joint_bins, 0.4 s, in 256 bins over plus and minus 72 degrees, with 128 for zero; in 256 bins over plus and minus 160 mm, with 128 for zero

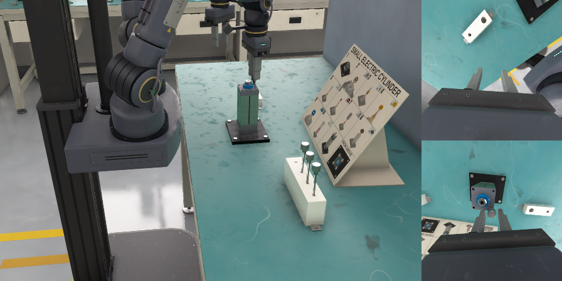R joints -41 39 -7 95 -14 59 34, 412 26 192, 0 0 -100, -18 98 0, 28. L joints 20 1 19 119 -24 61 -35, 340 274 224, 0 0 -100, -71 -71 0, 43. Torso joints 529. Base. Camera 136 -1270 680, 9 87 -48, 99 -11 -1

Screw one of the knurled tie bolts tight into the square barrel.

142 128 148 128 115 131 54 65 128 128 128 128 128 128 128 100 128 128 128 128
